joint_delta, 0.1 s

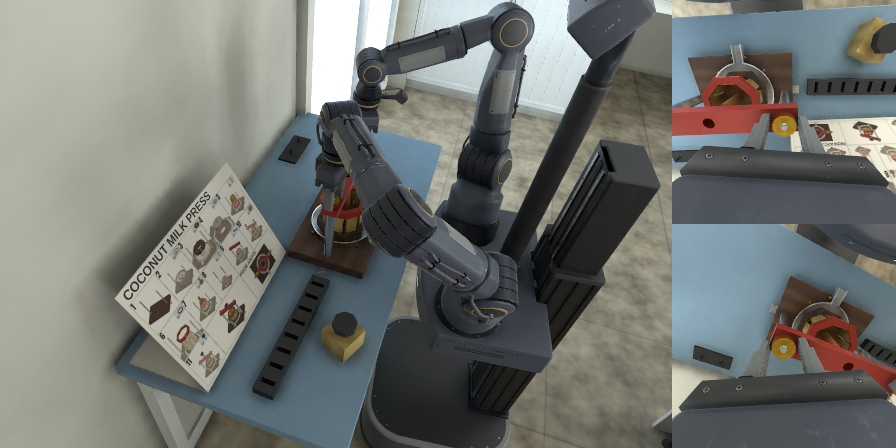R joints -55 12 -46 105 -12 70 173, 388 -193 229, 0 0 -100, -34 94 0, 41. L joints 6 39 59 92 -45 87 -133, 417 34 228, 0 0 -100, 26 96 0, 41. Torso joints 477. Base. Camera 303 865 1005, 9 -69 -72, -98 -19 7

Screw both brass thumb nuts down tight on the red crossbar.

R504499504501499500480500 L497499496497502500512505 B500500500
